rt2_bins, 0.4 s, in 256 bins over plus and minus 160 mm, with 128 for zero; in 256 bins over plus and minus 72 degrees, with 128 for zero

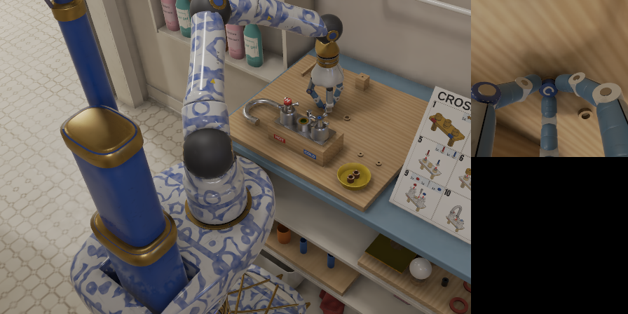R 545 18 780, 0 0 -100, 23 -97 0, 18, tips 0 -19 146, 15 8 146, -14 8 147. Base. Camera -485 -652 1799, 49 52 -70, 65 -76 -10

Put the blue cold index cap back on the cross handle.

0 109 118 171 128 128 128 253 128 133 125 122 125 124 133 125 124 128 128 128
